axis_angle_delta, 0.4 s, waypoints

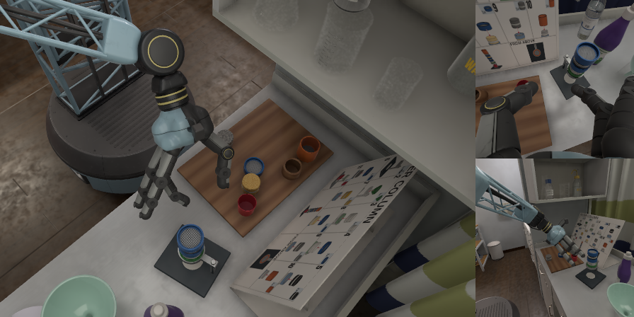R 716 -232 157, 65 -25 -72, -34 -94 3, 63, tips 0 -44 176, 30 124 157, 0 42 178, -30 125 157. Camera 968 -471 909, -28 39 -87, 74 67 6

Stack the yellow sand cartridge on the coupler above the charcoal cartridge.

position: 1.0 14.5 -7.3; rotation: -0.35 -0.63 -0.69 15.3; gripper: 6.4; index: 0.0 0.0 0.0; middle: 0.0 0.0 0.0; ring: 0.0 0.0 0.0
